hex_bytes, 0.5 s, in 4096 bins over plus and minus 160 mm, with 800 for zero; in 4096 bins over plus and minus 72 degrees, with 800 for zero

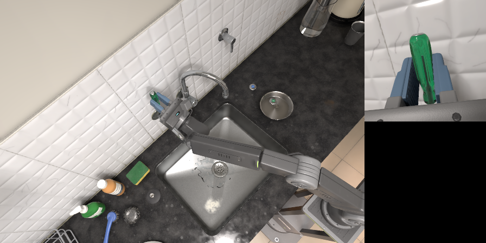R -182 668 367, -76 -33 56, 60 1 80, 21. Camera 1914, -13 91 39, 99 14 0

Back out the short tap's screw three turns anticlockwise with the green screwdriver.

7FF81D814AE18038E4FFB
